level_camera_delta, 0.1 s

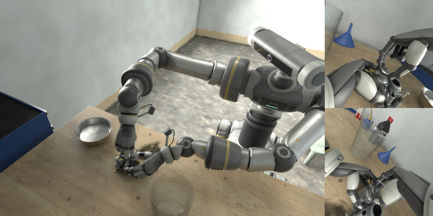R -94 589 477, 0 100 -3, -5 -3 -100, 20, tips 13 23 104, 20 56 106, 5 55 105, -9 35 50, -18 34 45. L -95 627 482, -87 34 34, 37 1 93, 55, tips 13 -13 104, 17 -80 104, 4 -80 104, -10 -69 101, -23 -72 92. Camera 669, 1 62 78, 100 -2 0

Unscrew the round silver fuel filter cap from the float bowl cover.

R500500499500456501485t500505499i500497500m500498499r500500500l500500500 L500500500500500500485t505459487i500532497m500519497r500504500l500500500
